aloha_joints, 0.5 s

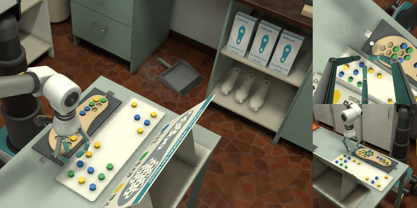R joints 81 50 -119 122 63 -63 -15, 436 -193 45, 0 0 -100, -8 100 0, 32, tips 0 -22 200, 19 11 199, -19 11 199. Torso joints 478. Camera 979 -755 1143, -29 61 -74, 86 51 9
[1.413, 0.875, -2.084, 2.126, 1.101, -1.107, -0.254, 0.18, 0.000, -0.022, 0.200, 0.019, 0.011, 0.199, -0.019, 0.011, 0.199, 0.478]

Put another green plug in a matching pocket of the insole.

[1.422, 0.902, -2.081, 2.016, 1.169, -1.062, -0.443, 0.18, 0.000, -0.022, 0.200, 0.019, 0.011, 0.199, -0.019, 0.011, 0.199, 0.478]
